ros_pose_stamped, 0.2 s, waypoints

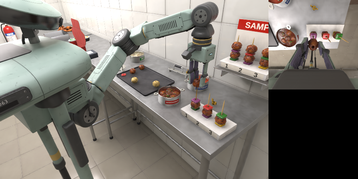R 575 -329 170, 0 1 -100, -32 -95 -1, 31. Base. Camera -48 -569 536, 62 59 -52, 64 -76 -10
pose: {position: {x: 0.5749, y: -0.3287, z: 0.1702}, orientation: {x: -0.987, y: 0.163, z: 0.000, w: 0.003}}
gripper: {position: 0.0313}
base: {forward: 0.0000, left: 0.0000, turn_left: 0.000}

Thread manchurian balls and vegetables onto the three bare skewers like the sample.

pose: {position: {x: 0.5747, y: -0.3287, z: 0.1524}, orientation: {x: -0.987, y: 0.163, z: 0.000, w: 0.003}}
gripper: {position: 0.0294}
base: {forward: 0.0000, left: 0.0001, turn_left: 0.000}
